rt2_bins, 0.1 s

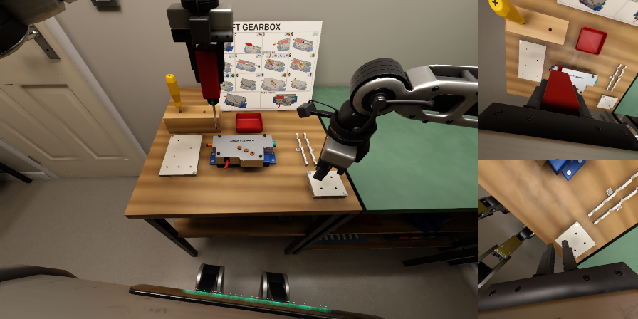R 360 -160 102, 0 0 -100, 92 -39 0, 16. L 499 117 248, 1 1 -100, 12 -99 -1, 42. Base. Head 6 52. Camera 115 8 437, 61 6 -79, 11 -99 0

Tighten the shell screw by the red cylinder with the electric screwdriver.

0 128 128 128 128 128 128 219 127 128 127 128 128 128 181 128 128 128 128 128
